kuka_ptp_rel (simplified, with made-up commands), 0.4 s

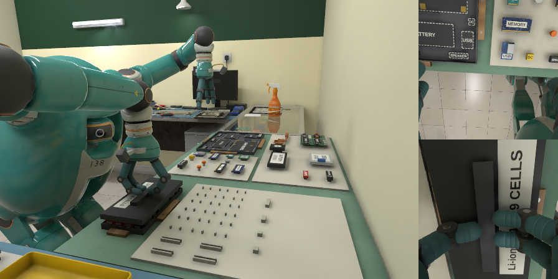R joints 110 73 -79 139 90 -81 -90, 363 -160 36, 4 0 -100, -100 -1 -4, 10, tips 0 -15 129, 12 12 130, -12 12 130. L joints 105 103 -49 126 -62 102 -35, 367 313 203, 0 0 -100, 0 -100 0, 126, tips 0 75 145, 12 -74 147, -12 -74 147. Torso joints 373. Base. Camera 698 -738 327, -28 93 -24, 96 28 -2

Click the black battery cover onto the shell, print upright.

R: PTP_REL {A1 -0.78, A2 -0.38, A3 -0.45, A4 -0.04, A5 -1.19, A6 0.34, A7 0.27}
R: GRIP(0.0)
